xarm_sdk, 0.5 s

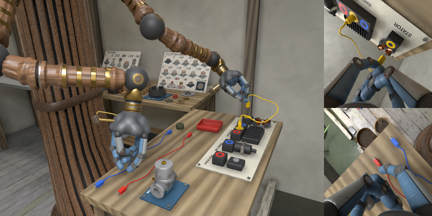R 541 -324 881, 1 -34 -94, -1 94 -34, 0, tips 0 33 117, 17 0 178, 1 -8 151, -17 0 178. L 753 361 928, 73 -23 -64, -62 18 -77, 0, tips 0 -32 116, 10 0 175, 0 9 151, -10 0 175. Base. Camera 1027 -839 1323, -51 79 -34, 85 53 -5
right.set_servo_cartesian([541.4, -324.1, 881.3, -160.3, 0.2, -179.4])
right.set_gripper_position(0)
right.move_thumb(0.0, 32.5, 116.6)
right.move_index(17.0, -0.5, 178.3)
right.move_middle(0.6, -7.7, 151.1)
right.move_ring(-17.1, 0.4, 178.3)
left.set_servo_cartesian([752.6, 361.1, 927.8, -130.0, -0.8, -106.9])
left.set_gripper_position(0)
left.move_thumb(0.0, -32.2, 116.2)
left.move_index(10.0, 0.0, 175.0)
left.move_middle(-0.1, 8.6, 151.1)
left.move_ring(-10.0, -0.5, 174.8)
base.move(0.0, 0.0, 0.0)

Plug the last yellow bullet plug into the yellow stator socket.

right.set_servo_cartesian([541.6, -324.1, 881.3, -160.3, 0.2, -179.4])
right.move_thumb(0.0, 33.9, 121.4)
right.move_index(16.9, -0.5, 178.4)
right.move_middle(0.1, -19.1, 141.0)
right.move_ring(-17.1, 0.5, 178.2)
left.set_servo_cartesian([753.8, 361.0, 925.9, -130.1, -0.8, -106.9])
left.move_thumb(0.0, -34.1, 121.4)
left.move_index(-9.9, -0.4, 161.0)
left.move_middle(0.0, 21.3, 138.6)
left.move_ring(9.9, -0.1, 160.8)
